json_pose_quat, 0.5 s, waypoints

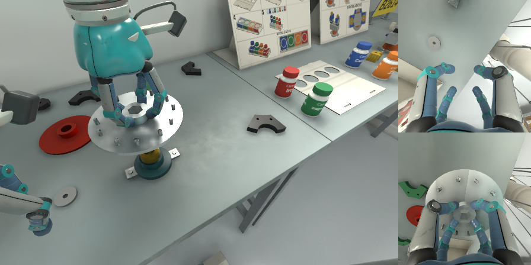R 383 -54 152, 0 -1 -100, -78 63 -1, 31, tips 0 -22 122, 23 0 122, 0 22 122, -23 0 122. L 281 113 129, 0 0 -100, -25 -97 0, 50, tips 0 31 123, 32 0 123, 0 -32 123, -31 0 123. Base. Head -29 47. Camera 146 -38 331, 60 -33 -73, -48 -88 0
{"right": {"position": [0.383, -0.054, 0.152], "rotation": [0.000, -0.431, 0.902, -0.003], "gripper": 0.031, "thumb": [0.000, -0.022, 0.122], "index": [0.023, 0.000, 0.122], "middle": [0.000, 0.022, 0.122], "ring": [-0.023, 0.000, 0.122]}, "left": {"position": [0.281, 0.113, 0.129], "rotation": [0.002, -0.992, 0.125, 0.001], "gripper": 0.050, "thumb": [0.000, 0.031, 0.123], "index": [0.032, 0.000, 0.123], "middle": [0.000, -0.032, 0.123], "ring": [-0.031, 0.000, 0.123]}, "base": [0.000, 0.000, 0.000], "head": [-0.501, 0.819]}

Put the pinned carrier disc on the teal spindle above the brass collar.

{"right": {"position": [0.383, -0.054, 0.119], "rotation": [0.001, -0.431, 0.903, -0.003], "gripper": 0.016, "thumb": [0.000, -0.010, 0.116], "index": [0.000, 0.000, 0.111], "middle": [0.000, 0.000, 0.111], "ring": [0.000, 0.000, 0.111]}, "left": {"middle": [0.000, -0.031, 0.123], "ring": [-0.032, 0.000, 0.123]}, "base": [0.000, 0.000, 0.001]}
